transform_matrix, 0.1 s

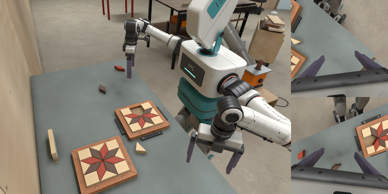R 379 -256 1028, 1 0 -100, 44 90 1, 128. L 330 440 1027, 0 0 -100, -77 64 0, 128. Base. Camera 725 740 1657, -32 -72 -62, -92 38 4
right matrix: -0.896 0.444 0.014 0.379 0.444 0.896 0.003 -0.256 -0.011 0.009 -1.000 1.028; gripper: 0.128
left matrix: -0.644 -0.765 -0.004 0.330 -0.765 0.644 0.000 0.440 0.003 0.003 -1.000 1.027; gripper: 0.128
base: 0.000 0.000 0.000

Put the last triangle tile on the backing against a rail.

right matrix: -0.837 0.547 0.006 0.363 0.547 0.837 -0.003 -0.317 -0.007 0.001 -1.000 1.029
left matrix: -0.644 -0.765 -0.004 0.330 -0.765 0.644 0.002 0.440 0.001 0.004 -1.000 1.028
